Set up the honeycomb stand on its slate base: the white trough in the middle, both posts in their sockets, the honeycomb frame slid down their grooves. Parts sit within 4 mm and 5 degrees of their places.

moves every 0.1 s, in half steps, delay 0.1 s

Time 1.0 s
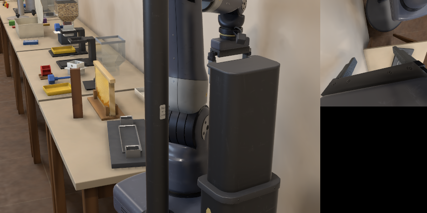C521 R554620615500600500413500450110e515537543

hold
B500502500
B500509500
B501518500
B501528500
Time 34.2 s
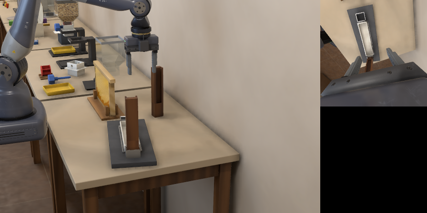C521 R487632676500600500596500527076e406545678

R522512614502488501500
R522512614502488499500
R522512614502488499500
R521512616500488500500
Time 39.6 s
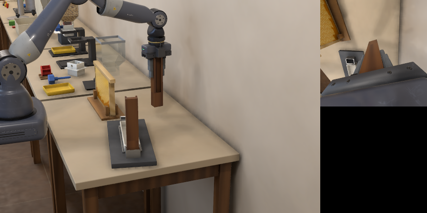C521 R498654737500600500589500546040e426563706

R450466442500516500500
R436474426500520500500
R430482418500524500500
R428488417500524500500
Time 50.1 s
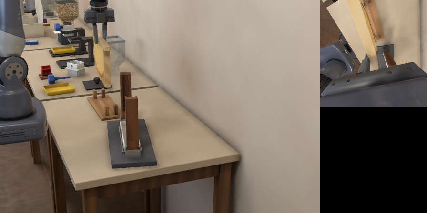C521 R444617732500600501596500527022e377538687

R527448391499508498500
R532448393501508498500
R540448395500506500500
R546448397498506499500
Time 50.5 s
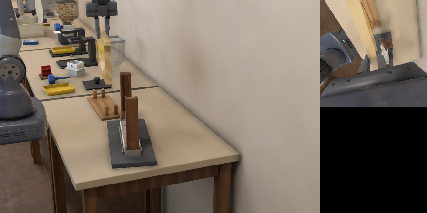C521 R450607709500600501598500522022e371537681

R554450399499508498500
R557452402501506498500
R561456403500506500500
R564466406498506499500
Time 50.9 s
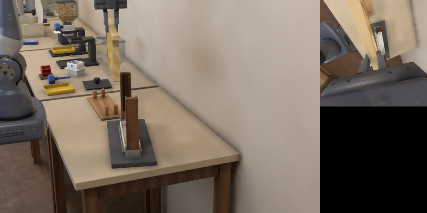C521 R461597687500600501598500518022e375537680

R562486414498506499500
R551506429
R531522455
R514530481501502498500
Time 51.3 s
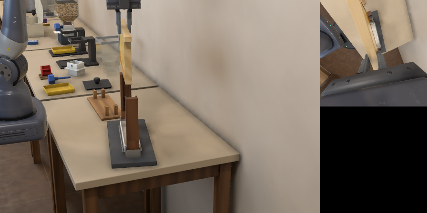C521 R473596670500600500599500515022e387539678

R503520497
R500504500
hold
hold
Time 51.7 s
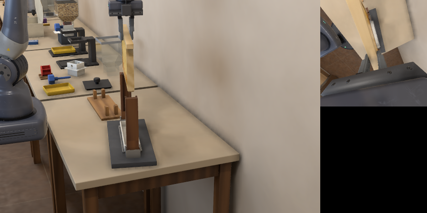C521 R474601669501600501599499514022e389539677

hold
hold
R498494501
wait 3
R498508499498500501500
R496522499
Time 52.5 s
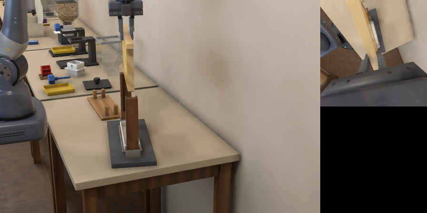C521 R474601669501600501599499514022e389539678

R498528501
R498526499
R498540499
R498554499
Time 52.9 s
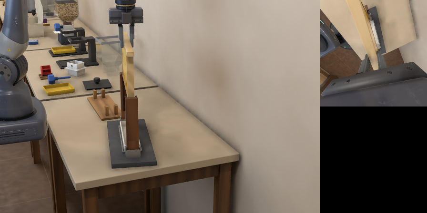C521 R474608670500600500599500514022e390540678

R498564499
R498564499
R496566499
R496566499
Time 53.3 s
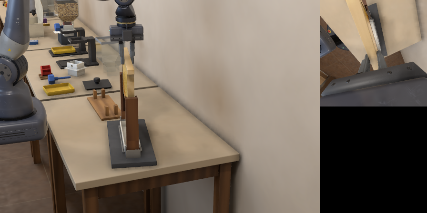C521 R474624670500600500599500514022e392540677

R498564499
R498560499
R498548501
R498528501
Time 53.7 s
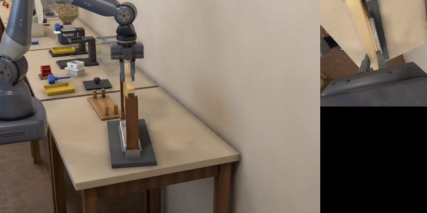C521 R474639669500600500599500514022e398542677

R498510499
hold
hold
R498504499500500500538
hold
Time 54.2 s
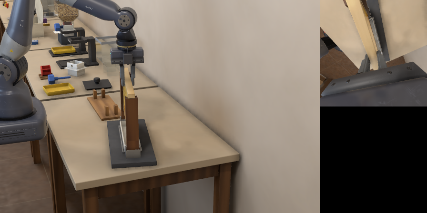C521 R474642670500600500599500514022e400543677

hold
hold
R498498499
hold
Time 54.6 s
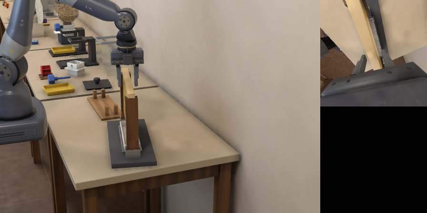C521 R474642670500600500599500514050e400543677

hold
hold
R498490499
R498472499
R494450500
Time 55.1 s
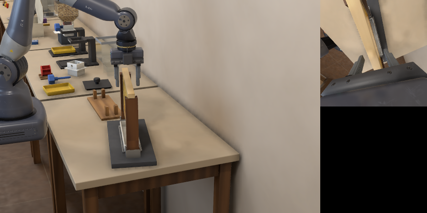C521 R474642670500600500599500514060e399543677

R483430501
R462424504
R440432506
R436448505
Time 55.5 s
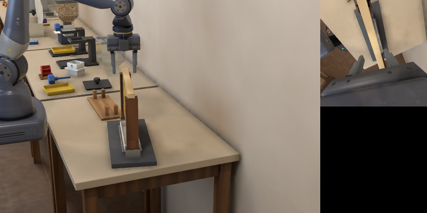C521 R470628670500600500599500514060e390540678

R449464502
R470480502
R487492501
hold
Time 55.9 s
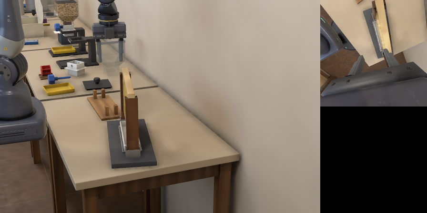C521 R459620671501600500599499514060e378537679

hold
hold
hold
hold
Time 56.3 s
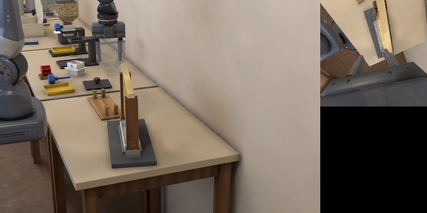C521 R459620671500600500599500514060e378537679

hold
hold
hold
hold
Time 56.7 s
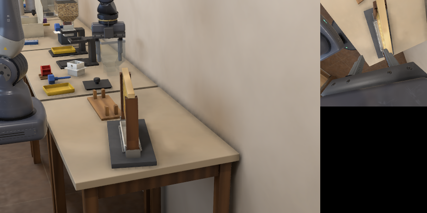C521 R459620671500600500599500514060e378537679

done
